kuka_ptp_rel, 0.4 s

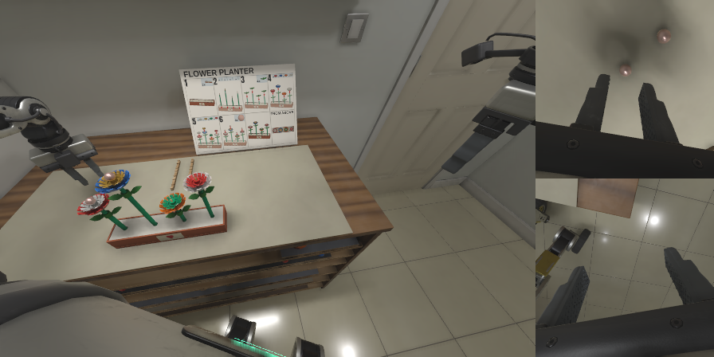R joints 117 52 -102 99 -73 96 -3, 440 -250 265, 0 0 -100, 76 -65 0, 78. L joints 29 89 -41 72 -88 78 -140, 334 628 73, 0 1 -100, 84 -53 -1, 32. Torso joints 436. Base. Camera 117 21 469, 65 17 -74, 26 -97 0

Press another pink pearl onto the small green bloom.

L: PTP_REL {A1 -1.50, A2 -2.28, A3 -0.96, A4 -2.51, A5 0.54, A6 -2.77, A7 -4.21}
